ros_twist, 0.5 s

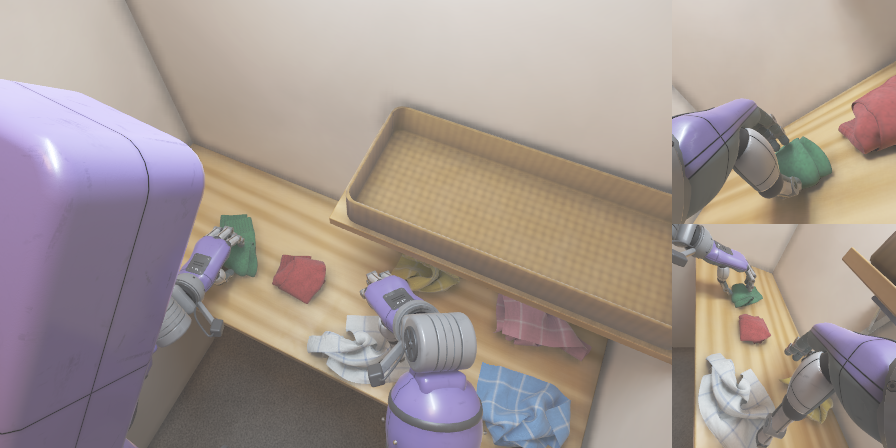R 380 -131 963, 0 0 -100, 65 76 0, 96, tips 15 -12 123, 21 106 124, 4 107 125, -13 107 122. L 410 207 847, 45 7 -89, -88 -13 -46, 46, tips 15 -16 124, 21 -78 125, 4 -77 126, -13 -78 122. Base. Camera 132 -212 1748, 42 26 -87, 44 -90 -5

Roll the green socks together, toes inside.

right_twist: {linear: {x: 0.000, y: 0.000, z: 0.000}, angular: {x: 0.00, y: 0.00, z: 0.00}}
right_gripper: {position: 0.096}
right_thumb: {thumb_x: 0.000, thumb_y: 0.000, thumb_z: 0.000}
right_index: {index_x: 0.000, index_y: 0.000, index_z: 0.000}
right_middle: {middle_x: 0.000, middle_y: 0.000, middle_z: 0.000}
right_ring: {ring_x: 0.000, ring_y: 0.000, ring_z: 0.000}
left_twist: {linear: {x: -0.004, y: 0.000, z: -0.042}, angular: {x: 0.02, y: -0.10, z: -0.05}}
left_gripper: {position: 0.039}
left_thumb: {thumb_x: 0.002, thumb_y: -0.014, thumb_z: 0.000}
left_index: {index_x: 0.000, index_y: 0.008, index_z: 0.000}
left_middle: {middle_x: 0.000, middle_y: 0.005, middle_z: 0.000}
left_ring: {ring_x: 0.000, ring_y: 0.011, ring_z: 0.000}
cmd_vel: {linear: {x: 0.000, y: 0.000}, angular: {z: 0.000}}
